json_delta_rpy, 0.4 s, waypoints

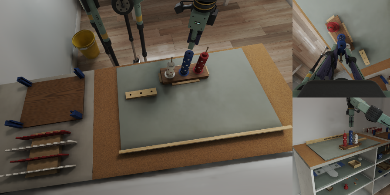R 663 85 245, 0 0 -100, 56 -83 0, 20. Base. Camera 935 -267 682, -37 15 -92, 54 84 -8

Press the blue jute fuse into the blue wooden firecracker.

{"arm": {"position": {"x": 1.3, "y": -0.7, "z": -30.6}, "grip": 0.10}}
